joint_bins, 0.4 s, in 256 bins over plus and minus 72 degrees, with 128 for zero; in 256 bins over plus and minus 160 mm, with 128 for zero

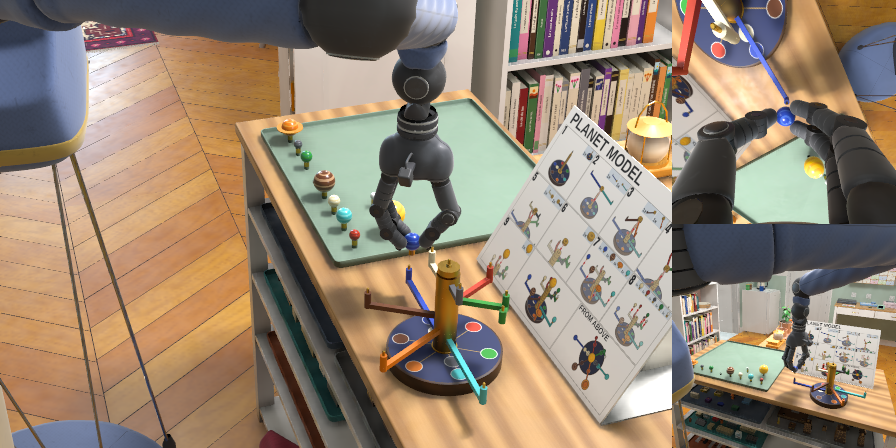R joints 102 45 -120 118 -68 -3 9, 649 -261 113, 0 -1 -100, -87 50 0, 16, tips 0 -20 176, 15 17 178, -15 19 178. Torso joints 770. Base. Camera 274 -1669 1047, 15 83 -53, 98 -18 -1

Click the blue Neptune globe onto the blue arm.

125 128 127 128 129 125 127 2 128 128 128 128 128 128 128 128 128 128 128 128 128
